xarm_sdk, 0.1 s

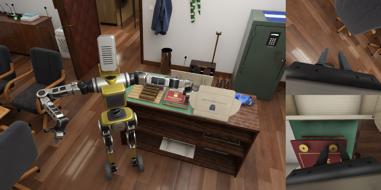R 24 -691 878, 0 0 -100, -93 38 0, 33. L -210 485 970, 5 46 -89, 99 8 9, 33. Base. Camera -1320 79 2170, 75 -19 -63, -26 -97 -2
right.set_servo_cartesian([24.0, -691.0, 878.5, -179.8, -0.2, -112.2])
right.set_gripper_position(258)
left.set_servo_cartesian([-209.8, 484.8, 970.5, 174.0, -27.1, 97.3])
left.set_gripper_position(259)
base.move(0.0, 0.0, 0.0)

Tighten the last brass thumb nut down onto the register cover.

right.set_servo_cartesian([24.2, -690.7, 878.5, -179.8, -0.2, -84.2])
left.set_servo_cartesian([-209.7, 484.8, 970.6, 174.0, -27.1, 97.2])
base.move(-0.1, 0.0, 0.0)
